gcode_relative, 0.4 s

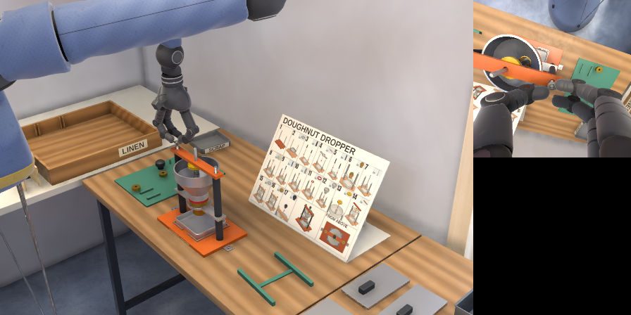R 619 -92 260, 0 -1 -100, -16 99 -1, 6, tips 0 -16 159, 15 14 160, -15 11 159. Base. Camera -269 -1366 1036, 58 66 -48, 74 -67 -3

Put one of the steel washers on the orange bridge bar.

G91 G1 X1.9 Y0.4 Z-3.7 A0.0 B0.0 C0.0 S2.8
